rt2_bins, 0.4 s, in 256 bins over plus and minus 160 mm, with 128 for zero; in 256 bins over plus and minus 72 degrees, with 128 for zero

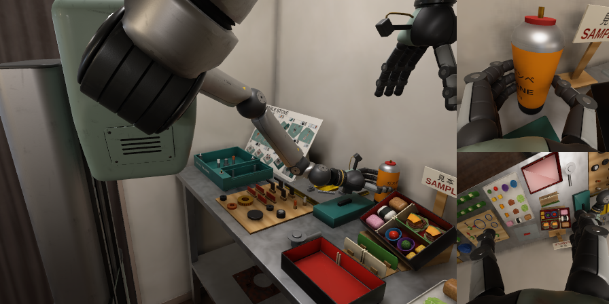R 550 -103 1334, 0 0 -100, 0 100 0, 126, tips 0 -75 145, 23 74 147, 0 74 147, -23 74 147. L 811 250 946, 97 -15 -19, -15 -99 0, 57, tips 0 39 144, 23 -36 146, 0 -35 146, -23 -34 147. Base. Camera 99 -581 1432, 18 92 -34, 98 -20 -3

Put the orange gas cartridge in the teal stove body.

0 128 128 128 128 128 128 0 128 128 128 128 128 128 128 128 128 128 128 128 128 129 150 127 128 128 171 128 128 128 128 128 128 128 128 128 128 128 128 128 128 128
